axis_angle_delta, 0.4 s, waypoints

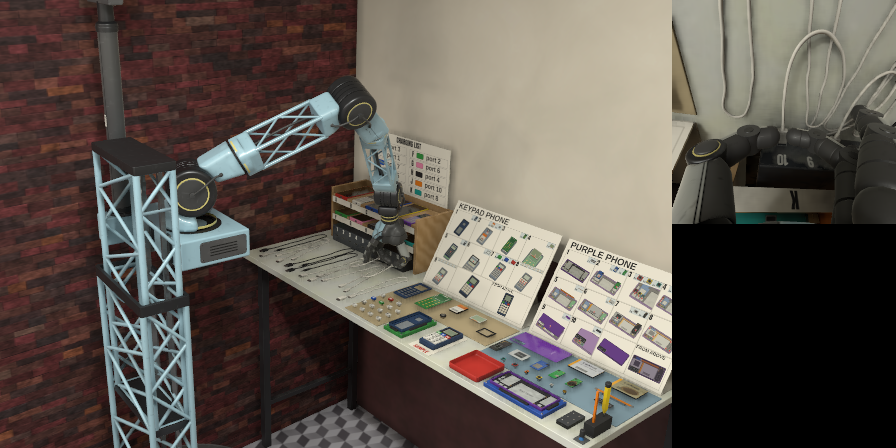R 811 25 32, 19 9 -98, -19 98 6, 7, tips 0 -17 159, 30 96 176, 0 13 161, -30 104 173. Camera -783 -1841 1063, 55 76 -34, 81 -58 1

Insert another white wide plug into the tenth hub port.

position: 0.1 0.2 0.0; rotation: 0.71 0.06 0.70 0.1; gripper: 1.4; thumb: 0.0 -0.2 -0.1; index: 0.0 2.4 -1.5; middle: 0.0 0.5 -0.1; ring: 0.0 1.9 -1.5
